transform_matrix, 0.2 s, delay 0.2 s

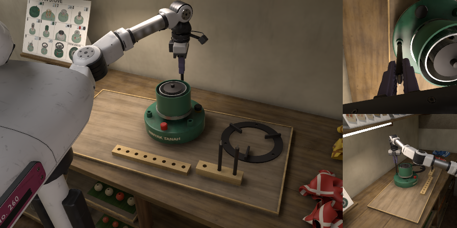R 856 -211 217, 0 2 -100, -100 -9 0, 11. Base. Camera -163 -446 779, 77 22 -60, 23 -97 -5
matrix: 0.093 -0.996 -0.003 0.856 -0.996 -0.093 0.016 -0.211 -0.016 0.001 -1.000 0.217; gripper: 0.011
base: 0.000 0.000 0.000

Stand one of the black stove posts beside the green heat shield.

matrix: 0.092 -0.996 -0.003 0.856 -0.996 -0.092 0.016 -0.214 -0.016 0.002 -1.000 0.214; gripper: 0.000
